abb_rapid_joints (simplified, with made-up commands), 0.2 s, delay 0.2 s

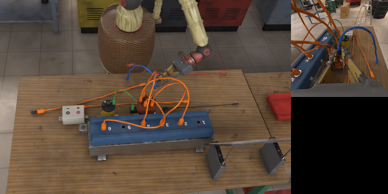R joints -31 12 44 82 -62 78 -36, 592 56 1050, 26 -85 -46, -96 -25 -9, 15. Torso joints 220. Base. Camera 1589 -351 2262, -59 21 -78, 20 97 11
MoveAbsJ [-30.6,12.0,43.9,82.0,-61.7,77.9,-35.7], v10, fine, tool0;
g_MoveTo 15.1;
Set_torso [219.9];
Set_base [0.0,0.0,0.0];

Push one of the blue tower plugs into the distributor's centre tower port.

MoveAbsJ [-28.1,16.5,44.9,80.3,-67.9,75.5,-37.7], v150, fine, tool0;
g_MoveTo 0.1;
Set_base [-0.1,0.1,0.0];
